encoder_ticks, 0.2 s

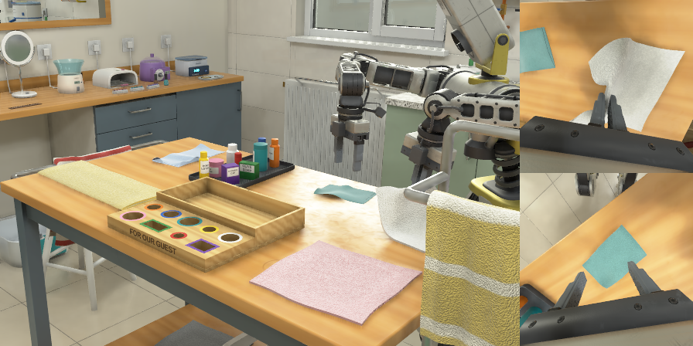R joints 101 9 -93 86 -80 90 -121, 429 25 84, 0 0 -100, -31 95 0, 75. L joints -33 104 41 130 106 -77 77, 336 271 89, 9 -17 -98, -48 86 -20, 7. Torso joints 333. Base. Camera 907 1517 553, -15 -94 -31, -99 16 1
3192,2155,992,3029,1143,3066,666,75,1675,3236,2509,3523,3258,1177,2921,7,333,0,0,2048

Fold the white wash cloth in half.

3193,2155,992,3029,1142,3067,666,75,1711,3158,2504,3534,3243,1131,2892,7,333,0,0,2048
